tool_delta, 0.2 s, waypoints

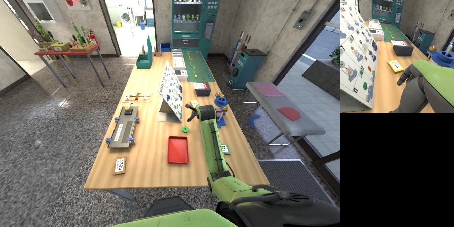R 135 541 469, -32 93 21, 51 -1 86, 44, tips 15 6 125, 15 87 126, 6 43 74, -10 40 66. Base. Head -8 48. Camera 653, 0 74 67, 100 0 0

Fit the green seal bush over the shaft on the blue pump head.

R495462533503506497500t500500500i500500500m500500500r500500500 B500500500 E499501
